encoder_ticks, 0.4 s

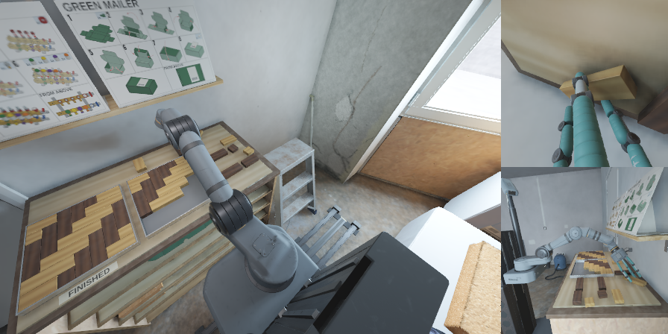R joints -9 10 56 59 -55 47 148, 840 -110 43, 48 -44 -76, -55 52 -65, 58. Torso joints 678. Base. Camera 3 121 660, 52 -41 -75, -62 -79 0
1943,2159,2687,2724,1422,2584,3728,58,678,0,0,2048

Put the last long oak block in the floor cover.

1942,2158,2691,2714,1419,2592,3729,50,678,0,0,2048
